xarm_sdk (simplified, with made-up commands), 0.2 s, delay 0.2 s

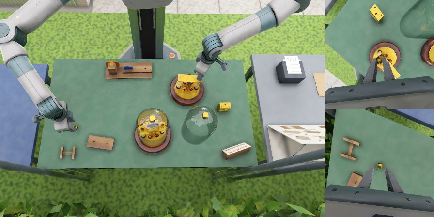R 620 -452 57, 0 0 -100, -100 -6 0, 40. L 491 205 172, 0 0 -100, 75 -66 0, 18. Base. Camera 987 -85 1189, -33 8 -94, 14 99 3
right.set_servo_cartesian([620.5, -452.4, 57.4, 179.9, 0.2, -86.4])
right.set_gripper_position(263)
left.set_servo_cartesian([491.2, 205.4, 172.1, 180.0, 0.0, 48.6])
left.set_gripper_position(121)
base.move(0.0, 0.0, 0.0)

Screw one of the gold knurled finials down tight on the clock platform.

right.set_servo_cartesian([620.5, -452.5, 57.3, 179.9, 0.2, -86.4])
left.set_servo_cartesian([491.2, 204.7, 164.9, 179.9, 0.0, 48.5])
left.set_gripper_position(3)
base.move(-0.1, 0.1, 0.0)
